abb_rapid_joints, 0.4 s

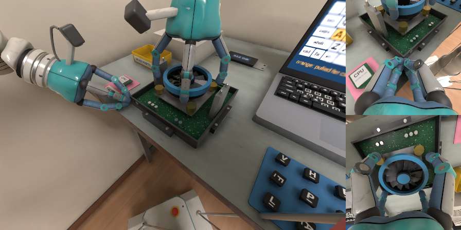R joints 78 48 -82 123 80 -80 122, 346 -136 921, 1 0 -100, 86 -51 0, 112, tips 0 -63 123, 63 0 123, 0 63 123, -63 0 123. L joints 41 30 -52 91 -83 60 -109, 385 -1 867, -23 -79 -57, -79 -19 58, 0, tips 0 5 123, 6 0 124, 0 -4 123, -5 0 124. Torso joints 476. Base. Head -21 50. Camera 148 -26 1064, 60 -23 -77, -36 -93 0
T_ROB_R: MoveAbsJ [77.8,47.7,-82.1,122.6,80.4,-79.5,121.7], vmax, fine, tool0;
T_ROB_R: g_MoveTo 112.5;
T_ROB_R: Set_thumb [0.0,-62.7,123.2];
T_ROB_R: Set_index [62.8,0.0,123.4];
T_ROB_R: Set_middle [0.0,63.2,123.4];
T_ROB_R: Set_ring [-62.7,0.0,123.0];
T_ROB_L: MoveAbsJ [41.5,30.0,-52.3,90.8,-82.7,59.9,-108.6], vmax, fine, tool0;
T_ROB_L: g_MoveTo 0.0;
T_ROB_L: Set_thumb [0.0,4.5,123.2];
T_ROB_L: Set_index [5.9,0.0,123.6];
T_ROB_L: Set_middle [0.0,-3.5,122.8];
T_ROB_L: Set_ring [-5.4,0.0,123.7];
Set_torso [475.7];
Set_base [0.0,0.0,0.0];
Set_head [-21.3,50.0];

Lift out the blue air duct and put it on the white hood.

T_ROB_R: MoveAbsJ [77.7,48.0,-82.0,122.4,80.5,-79.3,121.3], vmax, fine, tool0;
T_ROB_R: g_MoveTo 90.7;
T_ROB_R: Set_thumb [0.0,-51.5,123.3];
T_ROB_R: Set_index [51.1,0.0,123.4];
T_ROB_R: Set_middle [0.0,51.5,123.4];
T_ROB_R: Set_ring [-49.4,0.0,123.0];
T_ROB_L: MoveAbsJ [41.7,29.0,-52.8,90.3,-83.3,59.3,-108.1], vmax, fine, tool0;
T_ROB_L: g_MoveTo 0.5;
T_ROB_L: Set_thumb [0.0,-31.3,86.4];
T_ROB_L: Set_index [-38.1,0.0,64.7];
T_ROB_L: Set_middle [0.0,39.1,64.4];
T_ROB_L: Set_ring [38.2,0.0,64.0];
